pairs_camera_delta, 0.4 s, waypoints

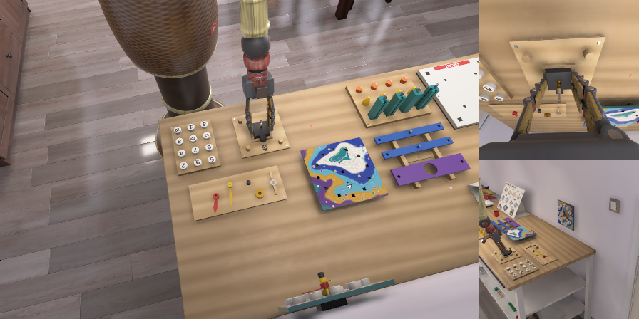R 71 -119 1005, 9 75 65, 97 -20 10, 55. Base. Camera 884, -3 -45 -89

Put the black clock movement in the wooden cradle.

position x=+0 y=+2 z=+2 rotation rx=+1.8 ry=+0.7 rz=-0.5 grip=-9 | base forward=+0 left=+0 turn_left=+0.0
